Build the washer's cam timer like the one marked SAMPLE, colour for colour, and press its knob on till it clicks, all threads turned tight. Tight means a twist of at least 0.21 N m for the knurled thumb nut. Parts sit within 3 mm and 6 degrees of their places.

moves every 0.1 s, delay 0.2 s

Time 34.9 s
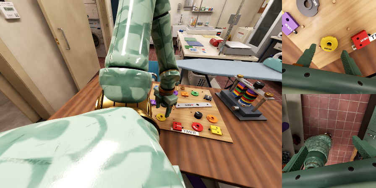C538 R597573172499600500512501401110e557525113 L527599346500600500550500413063e500477341 E583538

hold
hold
L499504500
L499510500500499501500e510506506
L500518501e518512509
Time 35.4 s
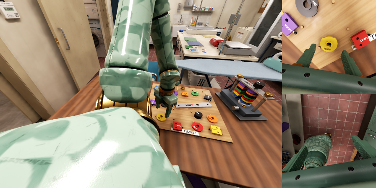C538 R597573172500600501512501401110e557525113 L527599347500600500550500413063e499477341 E583538

L500523502e525515509
L499521501e524513506
L500514500e517509504
L499507499e507505503
L499502500500499500484e500503503
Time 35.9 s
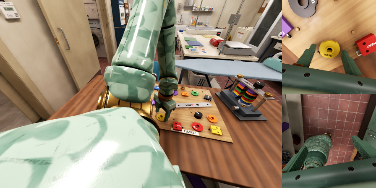C538 R597573172500600501512501401110e557525113 L527608347499600500551500414063e509483345 E583538

Le497501502
Le498500501
Le500500500
L500498500e497499500
L500490500e482495501
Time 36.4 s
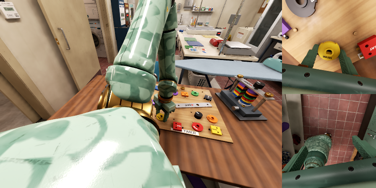C538 R598573172500600501512501401110e557525113 L527610347499600500551500414051e510485346 E583538

L498479502e463491501
L488467510500497502500e438489501
L476460519497493504500e423494499
L465461527493489510500e433501497
L459465532490487515500e454506498
